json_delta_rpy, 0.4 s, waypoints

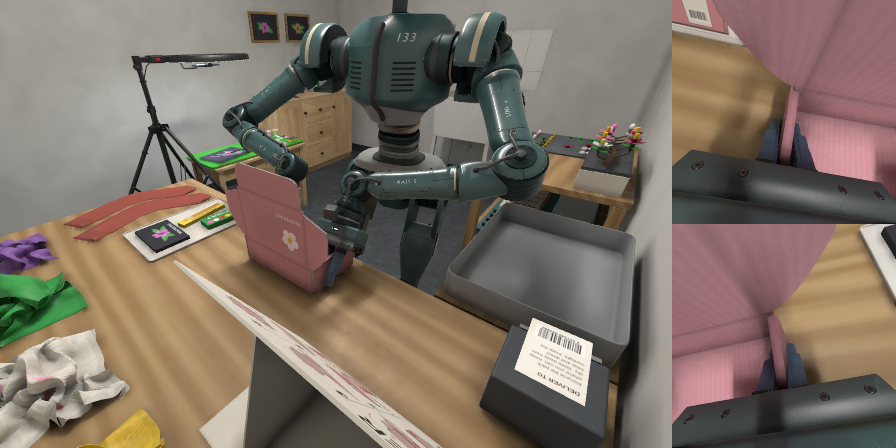R 460 -141 22, 62 -6 -78, -10 -99 0, 9. L 482 69 20, 62 -1 -79, -12 -99 -8, 14. Base. Camera 886 370 450, -72 -48 -51, -55 84 -2

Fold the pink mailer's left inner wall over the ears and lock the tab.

{"right": {"position": {"x": 2.2, "y": -0.5, "z": -2.0}, "grip": 0.08}, "left": {"position": {"x": 2.8, "y": 0.2, "z": -2.1}}}
